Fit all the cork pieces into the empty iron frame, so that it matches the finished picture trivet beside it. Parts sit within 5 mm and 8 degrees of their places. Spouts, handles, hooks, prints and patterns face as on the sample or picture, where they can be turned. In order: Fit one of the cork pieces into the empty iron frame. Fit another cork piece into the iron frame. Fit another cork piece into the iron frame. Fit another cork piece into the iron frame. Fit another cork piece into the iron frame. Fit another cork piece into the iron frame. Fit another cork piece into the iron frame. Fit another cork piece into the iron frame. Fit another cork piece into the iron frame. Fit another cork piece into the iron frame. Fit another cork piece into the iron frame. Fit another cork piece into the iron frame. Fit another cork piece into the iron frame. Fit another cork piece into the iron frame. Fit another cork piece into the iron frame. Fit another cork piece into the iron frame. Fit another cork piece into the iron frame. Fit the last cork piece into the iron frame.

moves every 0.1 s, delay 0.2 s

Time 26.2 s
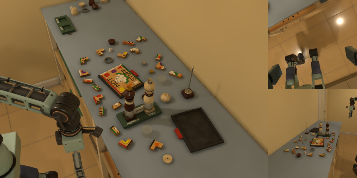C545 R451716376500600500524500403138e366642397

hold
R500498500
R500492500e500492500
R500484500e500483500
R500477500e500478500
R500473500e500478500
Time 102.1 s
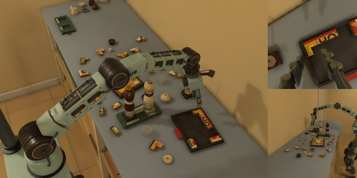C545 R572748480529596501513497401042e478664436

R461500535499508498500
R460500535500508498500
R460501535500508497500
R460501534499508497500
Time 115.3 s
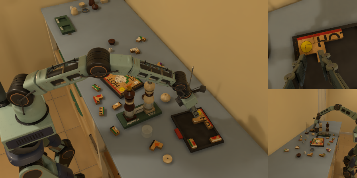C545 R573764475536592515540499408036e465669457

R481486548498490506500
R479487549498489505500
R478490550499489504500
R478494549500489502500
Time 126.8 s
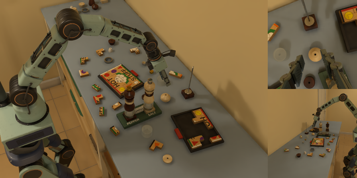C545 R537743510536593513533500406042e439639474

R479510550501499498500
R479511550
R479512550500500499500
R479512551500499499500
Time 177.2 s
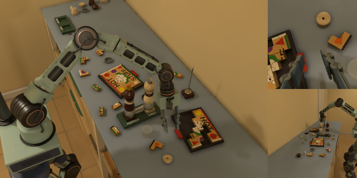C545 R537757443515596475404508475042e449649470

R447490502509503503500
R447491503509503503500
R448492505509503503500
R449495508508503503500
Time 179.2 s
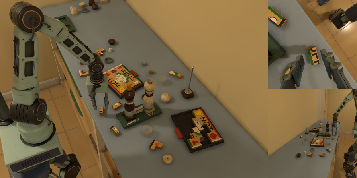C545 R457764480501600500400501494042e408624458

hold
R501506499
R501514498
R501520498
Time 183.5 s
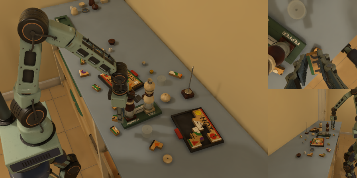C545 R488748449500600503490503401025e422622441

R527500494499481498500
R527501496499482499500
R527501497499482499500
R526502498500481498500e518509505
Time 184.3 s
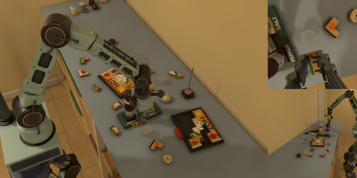C545 R511748445500600502545502411025e439629444

R525504502500481499500
R525505501500482499500
R525505501499482499500
R525505502499481499500
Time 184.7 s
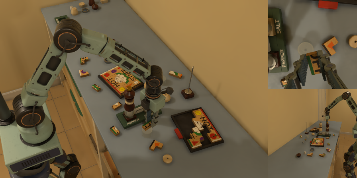C545 R522750445500600501568501427025e447635444

R524506502500481499500
R524507501500482499500
R524507501499482499500
R524508502499481500500
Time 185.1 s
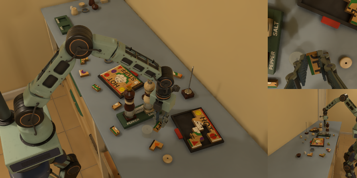C545 R532753445501600501586500449025e456641443

R524509503500481500500
R524509501500482499500
R523509502500482499500
R522510503500481500500
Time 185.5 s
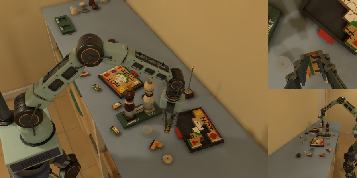C545 R543757446500600500597500475025e464650442

R522511503499481500500
R522511502500482499500
R521511502500482499500
R518510502500484500500
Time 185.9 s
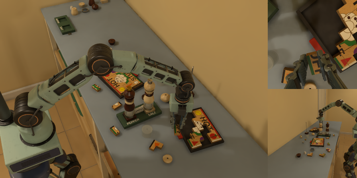C545 R553761447500600499600500504025e472660440

R515509502500486500500
R512507502500489499500
R510505501500492499500
R506503500500495500500
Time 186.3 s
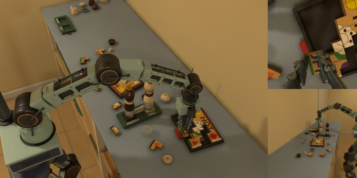C545 R560765448500600499596500526025e477669439

hold
hold
hold
R500500501
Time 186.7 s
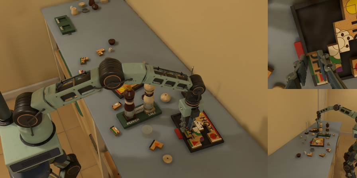C545 R562766448500600499595500532025e478671439

hold
R500502501
R501505500501500500500
R502506500
R501506500
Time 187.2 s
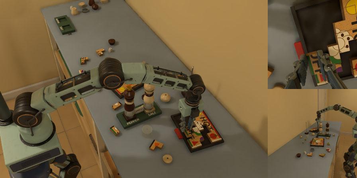C545 R562767448500600499595500532025e478672439

R500506501
R501505500
R502505500
R502505499
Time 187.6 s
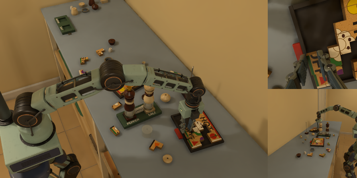C545 R562770448500600500595500532025e479674438

R501505500
R499505500
R499505500
hold
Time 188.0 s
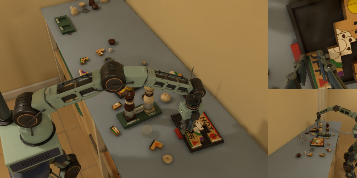C545 R563772448500600500595500532025e480675438

hold
hold
R499500499
hold
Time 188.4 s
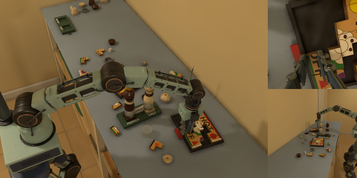C545 R563773448500600500595500532025e480675438

hold
R500500499500500500510
R500500499500500500505
hold
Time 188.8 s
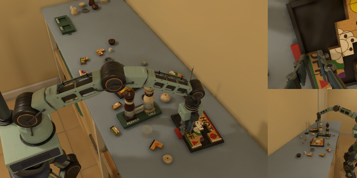C545 R563773448500600500595500532025e479675438

hold
R500499501
R500493501
R499485500
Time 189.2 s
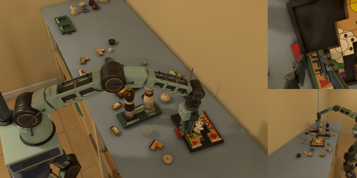C545 R563773448500600500595500532030e479675438

R498474499500504500500
R495466497501509500500
R489468495502514499500
R482475491502517499511e481465499
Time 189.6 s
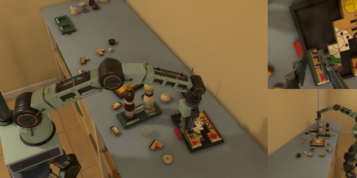C545 R562763447501600500596499526030e477668438

R473484487503518500500e477463498
R465492483503518500500
R460497479503519500500
R459499480503519500500
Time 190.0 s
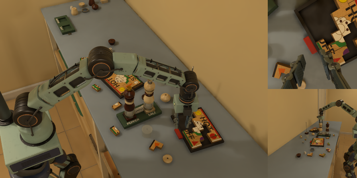C545 R551755442503600504600497500041e467652436

R460500480502518501500
R460501480502518501500
R462506481503518501500
R465510482503517502500
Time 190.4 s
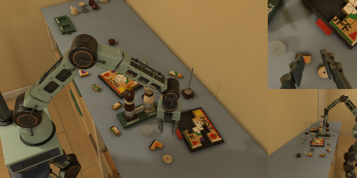C545 R533755433505600507596497472041e455638433

R474515486502514502500
R484517492502510501500
R492514496501507501500
R496510498501504501500
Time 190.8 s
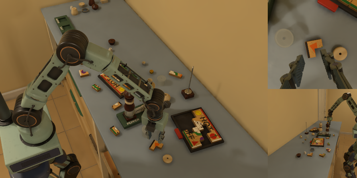C545 R522760428506599510588499452041e450635430

R498505500500502500500
hold
R500499501500500500500
hold
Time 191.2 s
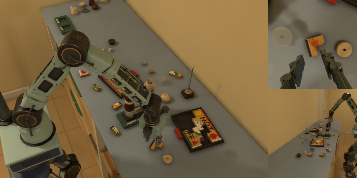C545 R520763427506599510586500449041e451635429

R501501500
R501507500
R500514500
R500519500
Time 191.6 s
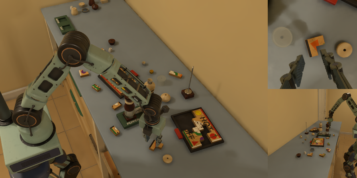C545 R521764427506599510586500449041e452636429

R500522500
R500519500
R500513499
R500506500
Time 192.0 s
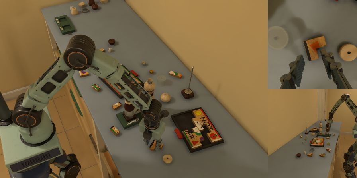C545 R521773427506599510586500449041e456640429

hold
hold
R500500500500500500479
hold
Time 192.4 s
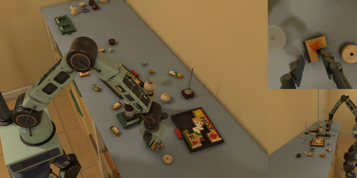C545 R521774427506599510586500449041e457640429

hold
hold
hold
hold
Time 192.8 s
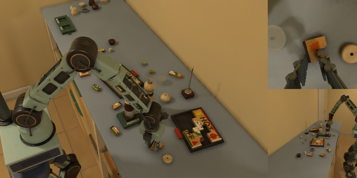C545 R521774427506599510586500449025e457640429

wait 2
R500493500
R500484500
R501472502500502500500
R505464505500505500500
R511463512500510501500
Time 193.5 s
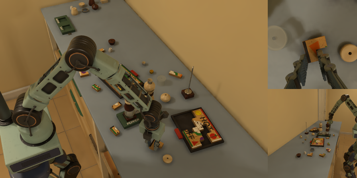C545 R521770427506599510586500448025e453637429

R518468520500513501500
R527479529499514501500
R533489536499514500500e513514526
R536497539500513500500e518520527
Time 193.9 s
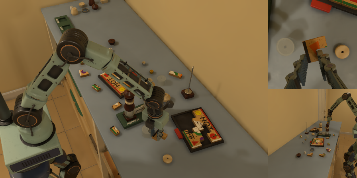C545 R527755434507599509577500436025e450635435

R536500539500512500500
R536500539500513499500
R535501539500513499500
R535501539500512499500
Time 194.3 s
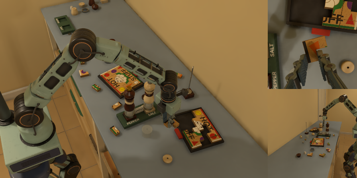C545 R542753450508599507563500422025e459646446

R535503538501512499500
R534511536501513498500
R530519532501512498500
R521523523501509499500
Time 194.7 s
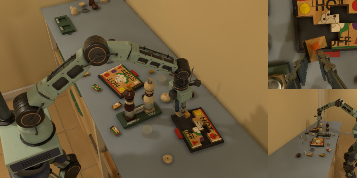C545 R557754467509599505547500412025e468661455

R513522512500507499500
R507517505500505499500
R504512504501503499500
R502506502
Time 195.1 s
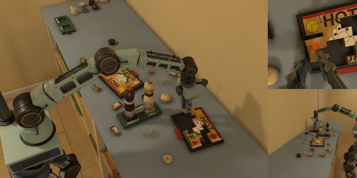C545 R565764476510599503534499406025e474674458

hold
hold
hold
R500501500
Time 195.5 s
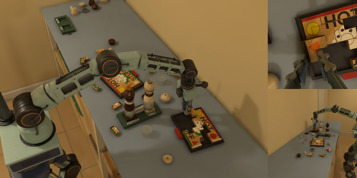C545 R566766476511599504533500406025e474675458

R500503500
R499505500
R499506500
R500506500
R501505499
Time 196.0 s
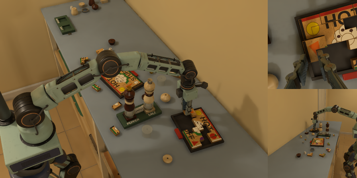C545 R566768476511599504533500406025e474675458

R502505498
R501505498
R500505499
R500505500
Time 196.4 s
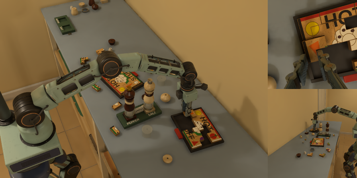C545 R566770476511599504533500406025e475677458

R500505501
R500504501
hold
hold
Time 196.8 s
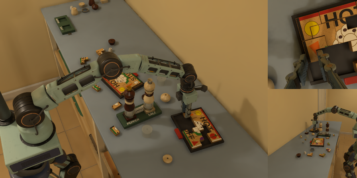C545 R566772476511599504533500406025e475678458

R500500500500500500510
R500500500500500500505
hold
hold
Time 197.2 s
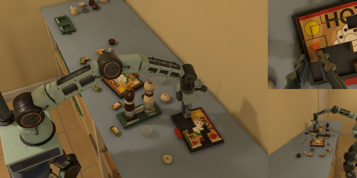C545 R566772476511599504533500406030e475678458

hold
R500495500
R500488500
R496483509499504501500
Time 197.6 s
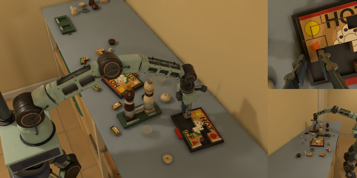C545 R566772476511599504533500406030e475677458

R489482523498510503537
R482484534498515504500
R477486536498517503500
R472487536498517503500
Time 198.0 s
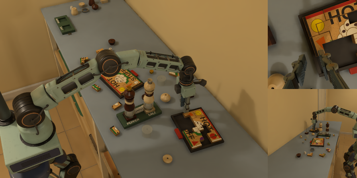C545 R562764485508600501520499402040e472676463

R466487540498517503500
R462489539498516502500
R459491537498515502500e471484526
R455492531499516501500e468479525
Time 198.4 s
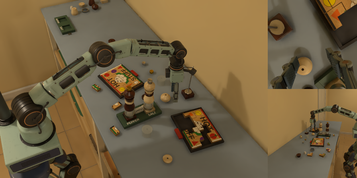C545 R548759501505600496495497400067e464671474

R451495527500516501500e464475521
R448498518500517501500
R446500510500517500500
R446502500500517500500
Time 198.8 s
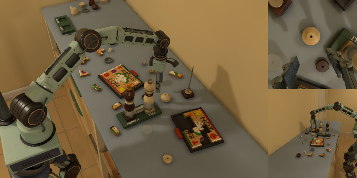C545 R527757513503600495471496404067e448661483

R445504493500517500500
R446505486501517500500
R448506481501517501500
R450507475501516501500
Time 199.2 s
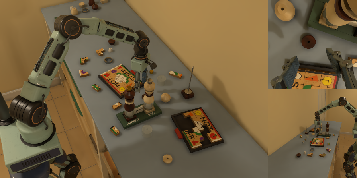C545 R504758511503600496447498415067e430647483

R453508472501515501500
R459508473502514502500e478481486
R469507477502511502500
R479506482501508502500
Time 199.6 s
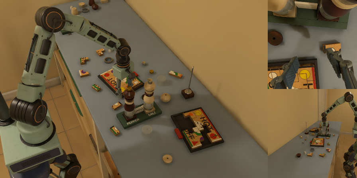C545 R484761500502600499429500429067e418636477

R485504487501505501500
R492502492500503501500
hold
R500500500
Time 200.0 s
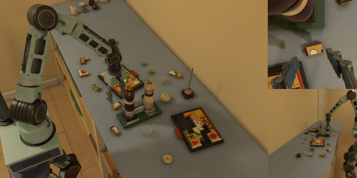C545 R477763494501600501423501436067e416633473

hold
hold
R500504500
R501511500
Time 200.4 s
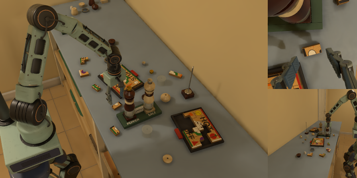C545 R477763494500600500423500436067e416633473

R501518500
R500522500
R500520500
R500515500
